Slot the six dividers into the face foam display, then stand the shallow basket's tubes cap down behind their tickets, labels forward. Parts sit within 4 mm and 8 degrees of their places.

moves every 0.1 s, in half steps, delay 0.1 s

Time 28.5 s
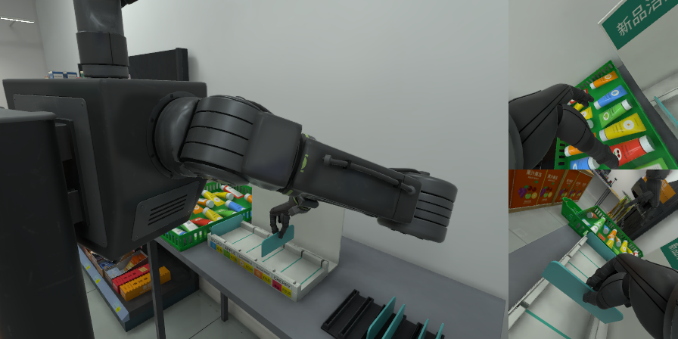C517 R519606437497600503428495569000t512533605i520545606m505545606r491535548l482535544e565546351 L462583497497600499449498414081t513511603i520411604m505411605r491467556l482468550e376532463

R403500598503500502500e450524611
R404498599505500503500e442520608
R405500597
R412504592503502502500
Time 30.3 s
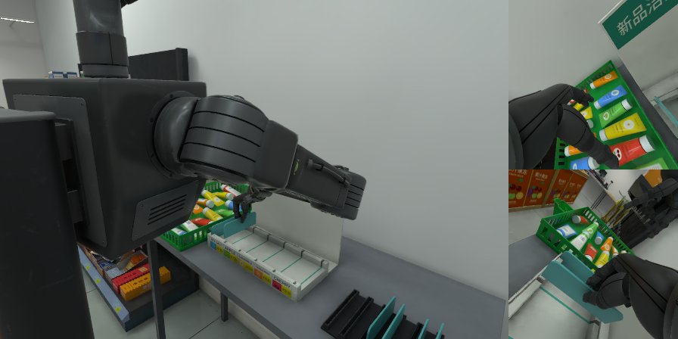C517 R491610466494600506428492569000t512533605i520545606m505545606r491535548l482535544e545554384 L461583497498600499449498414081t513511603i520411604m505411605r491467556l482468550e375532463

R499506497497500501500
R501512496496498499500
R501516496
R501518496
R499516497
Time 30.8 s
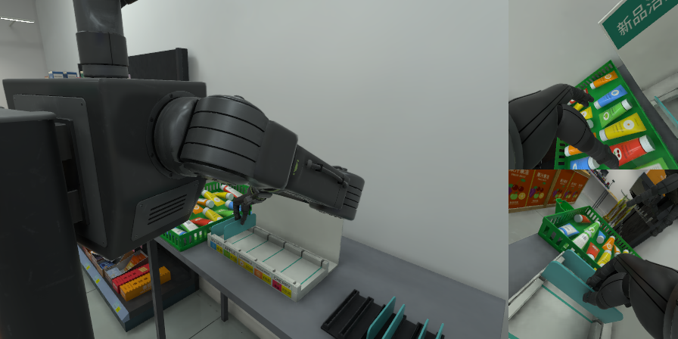C517 R491612466495600504428493569000t512533605i520545606m505545606r491535548l482535544e544554384 L461583497498600499449498414081t513511603i520411604m505411605r491467556l482468550e375532463

R499512497
R499506497
hold
hold
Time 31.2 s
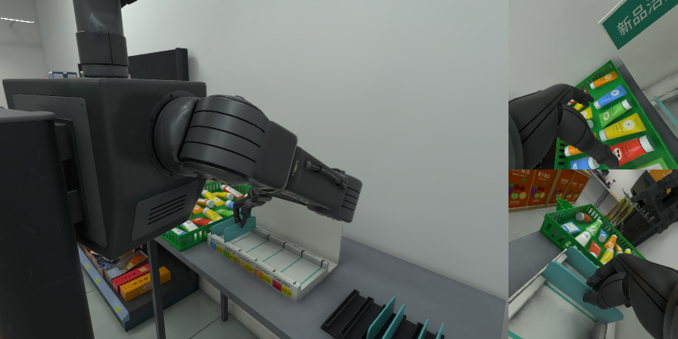C517 R491614466495600504428493569000t512533605i520545606m505545606r491535548l482535544e543555384 L461583497498600499449498414081t513511603i520411604m505411605r491467556l482468550e375532463

hold
Rt502519492i498492497m500491496r500500501
R501500498t504531483i497486493m499485491
R499510497t506538476i495481490m498481488r500501500
R499520497r500501499l500500499
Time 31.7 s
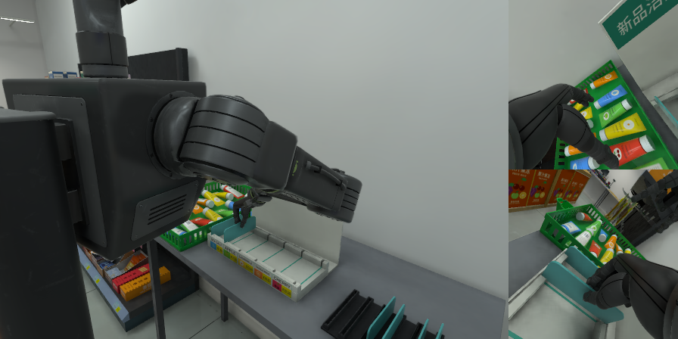C517 R491615466495600504428493569000t513534605i521544606m506545606r491535549l482535544e543555384 L461583497498600499449498414081t513511603i520411604m505411605r491467556l482468550e376532463

R499528497
R499528497r500501499
R501520496
hold
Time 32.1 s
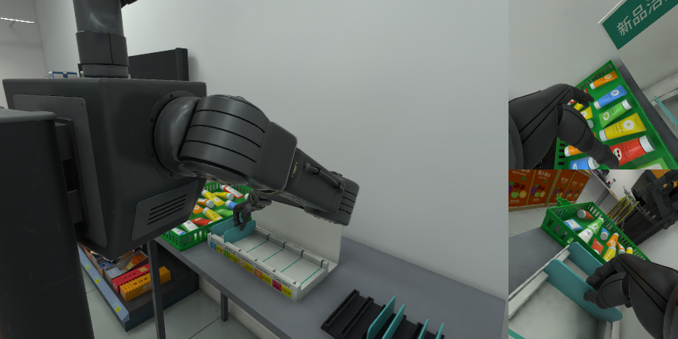C517 R491618466495600504428493569000t512535604i521544606m506544606r491536548l482535543e542557384 L461583497498600499449498414081t513511603i520411604m505411605r491467556l482468550e376532463

R501508496
R499508497
hold
hold
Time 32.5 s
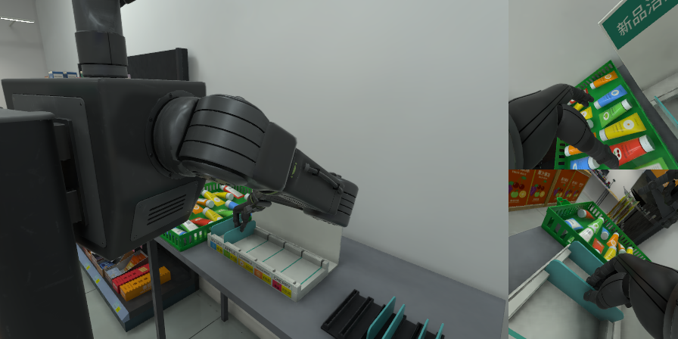C517 R491619466494600504428493569000t512535604i521544606m506544606r491536548l482535543e542558384 L461583496498600499449498414081t513511603i520411604m505411605r491467556l482468550e376532463

Rt503520491i497490496m499490495
R499506497t500499500i500499500m500499500
R499504497i500501500m500501500
R499500497t500499500i500502500m500502500
R499480497t500499499i500502499m500502499
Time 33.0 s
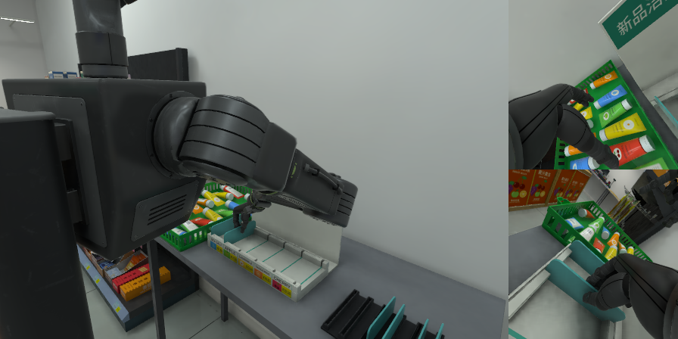C517 R491620466495600504428493569002t512531605i521546606m506546606r491536548l482535543e541558384 L461583497498600499449498414081t513511603i520411604m505411605r491467556l482468550e376532463

R505460493i500503500m500503500
R520448478t500494500i499507500m500507500r500498502l500500501e535470485
R541448458i499506500m499506500r500499503l501498505
R567464432498502499500t500496501r500498505l500499503
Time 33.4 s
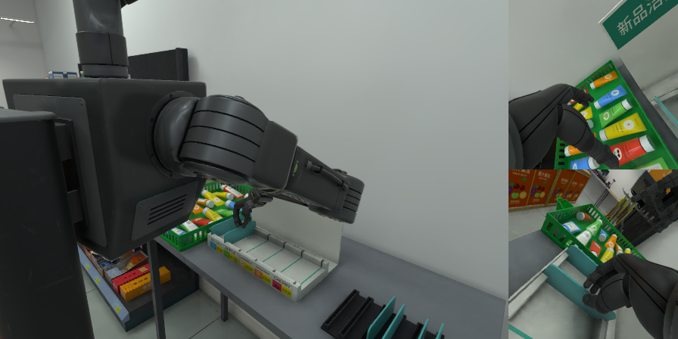C517 R494612463495600504428493569012t512527604i520552606m506552606r492535549l482534545e547554382 L461583497498600499449498414081t513511603i520411604m505411605r491467556l482468550e375532463

R583482412t500499500m500501500r500500503
R594494400r500500503l500500501
R599500396498500499500r500500502
R599502396e553476393
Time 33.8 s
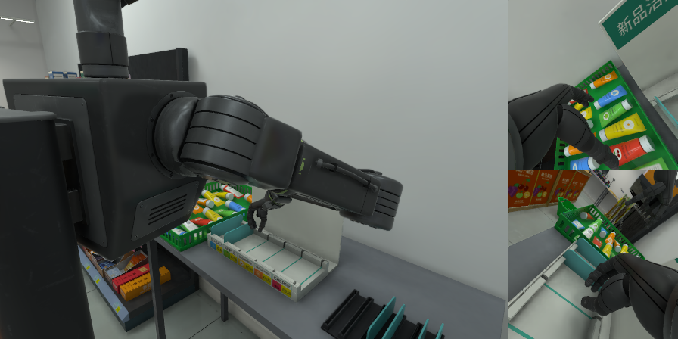C517 R507610450496600504428494570014t512526604i520553605m506553606r492535553l482533547e556552370 L461583497498600499449498414081t513511603i520411604m505411605r491467556l482468550e375532463

R599502396497500498500i500499500r500500501l500500501e544470394
R599502396r500500501l500500501
R599502396497502498500l500500501
R599502396l501500501
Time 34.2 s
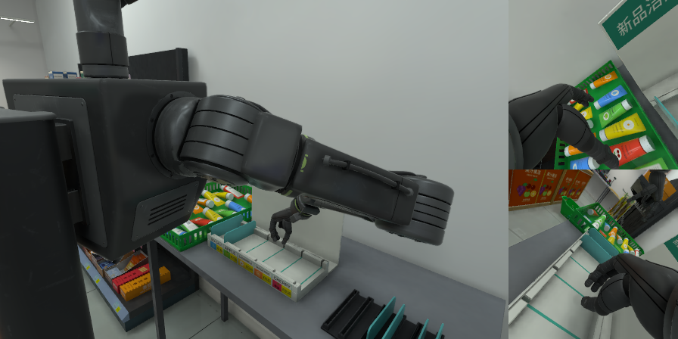C517 R526610430497600503429496570014t512526604i520552605m506553606r492534555l482533548e565546346 L461583497498600499449498414081t513511603i520411604m505411605r491467556l482468550e375532463

R599502396497502498500r500499501l501500501
R599502396
R598500398l500500501
R597500399497500498500
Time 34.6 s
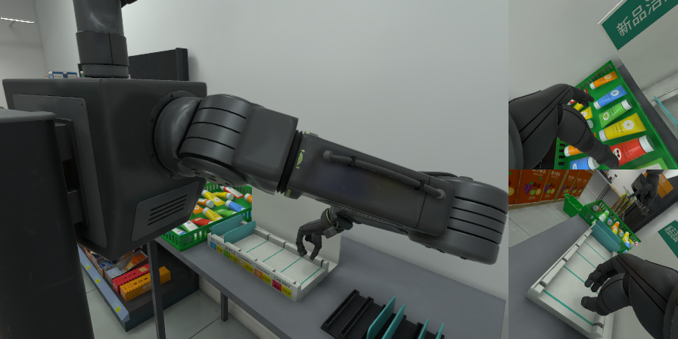C517 R542611415498600502429497571014t512526604i520552605m506553606r492534556l482533549e567542332 L462583496498600499449498414081t513511603i520411604m505411605r491467556l482468550e376532463

R598500400
R598500400
R598502398497502498500
R597500399
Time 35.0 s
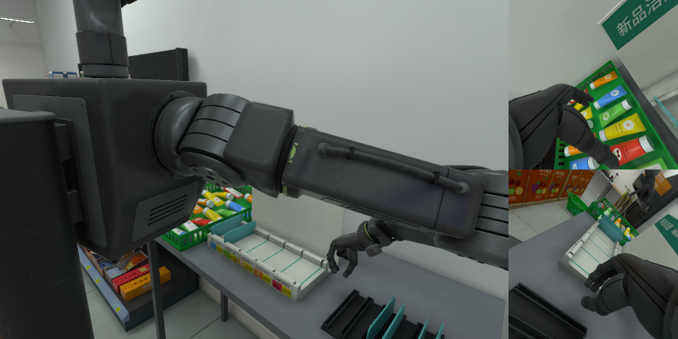C517 R559611398498600501429498571014t512526604i520552605m506553606r492534556l482533550e566536319 L462583496498600499449498414081t513511603i520411604m505411605r491467556l482468550e376532463

R592502403
R571512425
R546522452
R523518474
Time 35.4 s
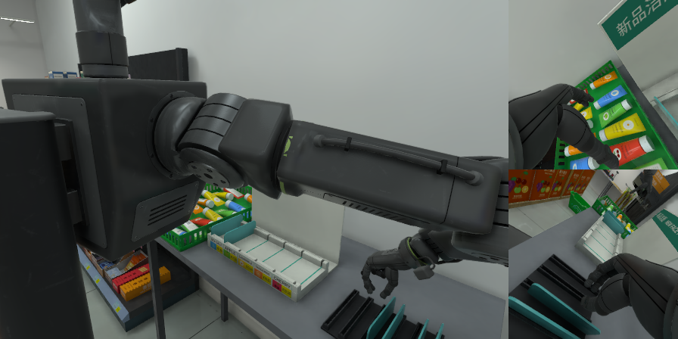C517 R574612383499600501430499571014t512526604i520552605m506553606r492534556l482533550e565531311 L462583496498600499449498414081t513511603i520411604m505411605r491467556l482468550e376532463

hold
R501502496
hold
hold
hold
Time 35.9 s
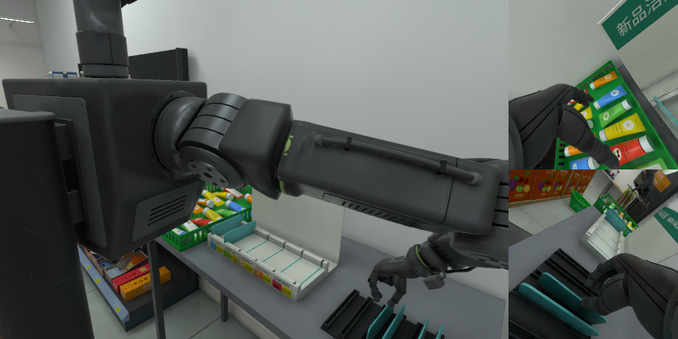C517 R576614380499600500430499571014t512526604i520552605m506553606r492534556l482533550e564531311 L462583496497600499449498414081t513511603i520411604m505411605r491467556l482468550e376532463

hold
R496498502
R494498501
R494498501
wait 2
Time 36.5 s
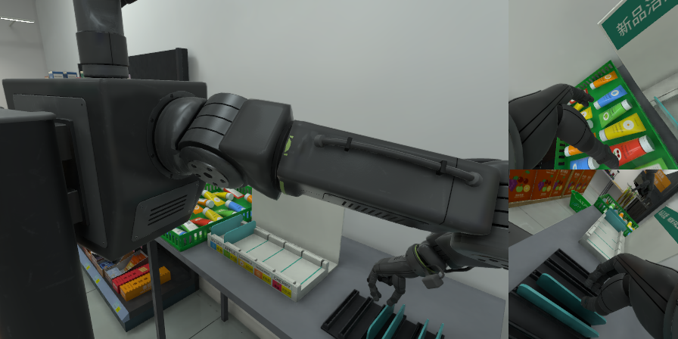C517 R576614381499600500430500571014t512526604i520552605m506553606r492534556l482533550e565531311 L462583496497600499449498414081t513511603i520411604m505411605r491467556l482468550e376532463

hold
R498510499
R497522501499500497500
R497536501e505512518
R497540501e504520519
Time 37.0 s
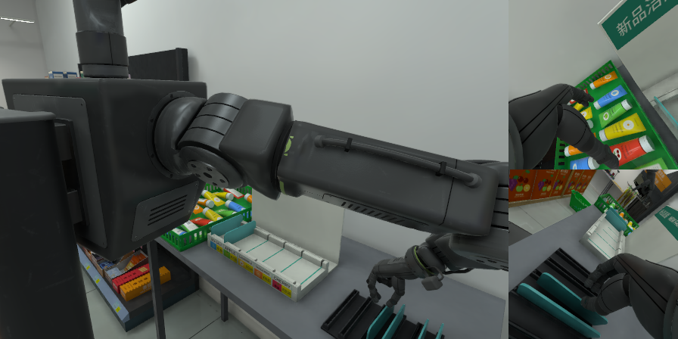C517 R576616381500600500430500571014t512526604i520552605m506553606r492534556l482533550e565532312 L462583496497600499449498414081t513511603i520411604m505411605r491467556l482468550e376532463

R498538499e504520519
R498532499
R498522499
hold
